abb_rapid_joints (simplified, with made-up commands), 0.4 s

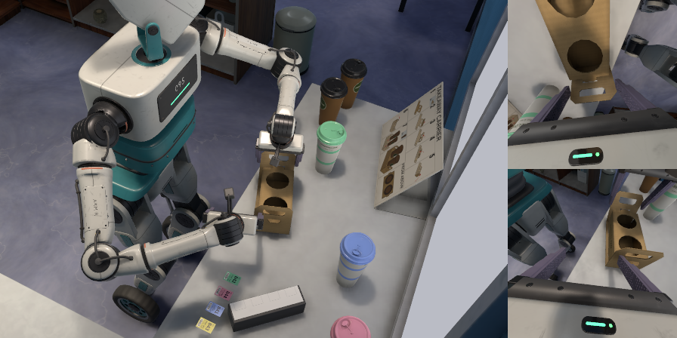R joints 44 50 -52 105 -77 78 -67, 375 -108 105, -22 65 -72, 95 32 0, 128. L joints 69 24 -78 100 -107 116 3, 400 152 94, -11 32 -94, -95 -33 0, 110. Torso joints 386. Base. Camera 722 -887 1334, -23 60 -77, 91 42 5
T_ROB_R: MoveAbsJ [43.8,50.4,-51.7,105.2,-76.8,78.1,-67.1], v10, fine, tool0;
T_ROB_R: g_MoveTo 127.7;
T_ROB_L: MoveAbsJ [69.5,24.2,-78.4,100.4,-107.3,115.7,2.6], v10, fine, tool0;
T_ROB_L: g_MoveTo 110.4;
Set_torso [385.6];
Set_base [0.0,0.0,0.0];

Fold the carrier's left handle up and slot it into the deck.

T_ROB_R: MoveAbsJ [43.9,50.2,-51.8,105.0,-76.7,78.2,-67.2], v10, fine, tool0;
T_ROB_L: MoveAbsJ [80.1,10.3,-95.7,83.2,-97.1,114.7,3.3], v200, fine, tool0;
T_ROB_L: g_MoveTo 100.6;
